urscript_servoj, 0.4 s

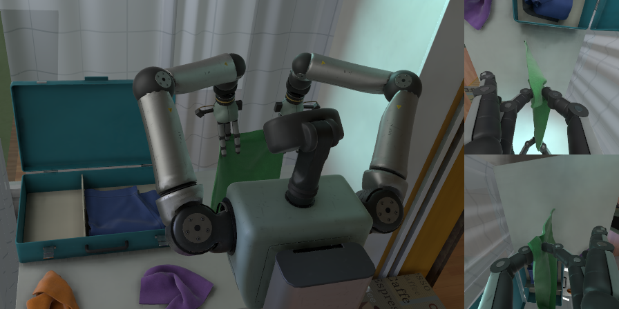R joints 136 28 -124 96 -73 31 -28, 578 -194 414, 13 -1 -99, -99 0 -13, 0, tips 0 -12 143, 23 87 141, 0 6 144, -23 78 145. L joints 130 14 -114 89 -65 33 -12, 578 15 421, 14 -15 -98, 99 1 14, 0, tips 0 9 145, 23 -83 143, 0 -8 147, -23 -78 145. Torso joints 786. Base. Camera -677 455 1320, 75 -29 -59, -26 -96 13
servoj([2.3673, 0.4930, -2.1595, 1.6679, -1.2825, 0.5402, -0.4902]) # right
rq_move(255) # right
set_thumb([0.000, -0.012, 0.143]) # right
set_index([0.023, 0.087, 0.141]) # right
set_middle([0.000, 0.006, 0.144]) # right
set_ring([-0.023, 0.078, 0.145]) # right
servoj([2.2739, 0.2417, -1.9873, 1.5497, -1.1411, 0.5836, -0.2056]) # left
rq_move(255) # left
set_thumb([0.000, 0.009, 0.145]) # left
set_index([0.023, -0.083, 0.143]) # left
set_middle([0.000, -0.008, 0.147]) # left
set_ring([-0.023, -0.078, 0.145]) # left
set_torso([0.786])
set_base([0.000, 0.000, 0.0000])

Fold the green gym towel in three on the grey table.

servoj([2.3625, 0.4845, -2.1619, 1.6515, -1.2817, 0.5432, -0.4975]) # right
set_thumb([0.000, 0.011, 0.130]) # right
set_index([0.023, 0.089, 0.140]) # right
set_middle([0.000, -0.025, 0.122]) # right
servoj([2.2714, 0.2344, -1.9923, 1.5329, -1.1411, 0.5884, -0.2151]) # left
set_thumb([0.000, -0.021, 0.127]) # left
set_index([0.023, -0.088, 0.140]) # left
set_middle([0.000, 0.034, 0.117]) # left
set_base([0.000, 0.000, -0.0001])
